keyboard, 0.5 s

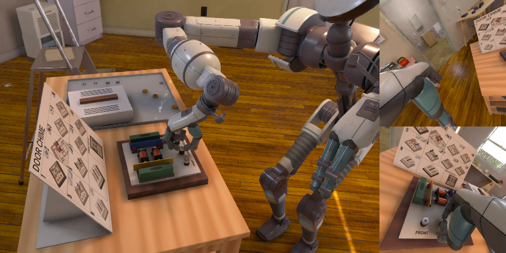R 2 681 841, 0 100 0, -100 0 8, 3, tips 24 40 134, 27 72 135, 9 55 83. L 325 437 494, 0 100 0, 72 0 70, 119, tips 22 14 152, 30 -130 154, 6 -130 154. Base. Camera 732, 3 57 82, 100 -5 0

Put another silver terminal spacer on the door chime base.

R> f7 x3
